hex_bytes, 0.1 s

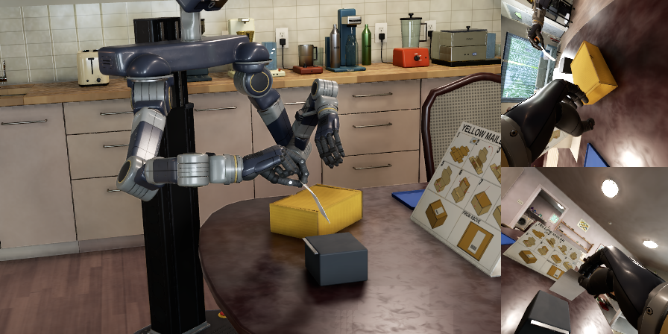R 91 397 1460, 75 65 13, 64 -76 9, 0, tips 15 42 123, 23 54 125, 6 54 124, -10 43 56, -22 42 51. L 231 482 1978, 39 90 -21, 47 0 88, 34, tips 15 -22 124, 21 -71 125, 4 -71 125, -13 -72 121, -28 -74 110. Base. Camera 1368, -1 24 97, 100 4 0

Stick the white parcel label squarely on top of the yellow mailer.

8C78B57CE82079487EFFF80080080080080080080080080080080080080080080079472A8177F88C67DCB7A8027DB7F980081E7FA80081D7F9800800800800800800800800800
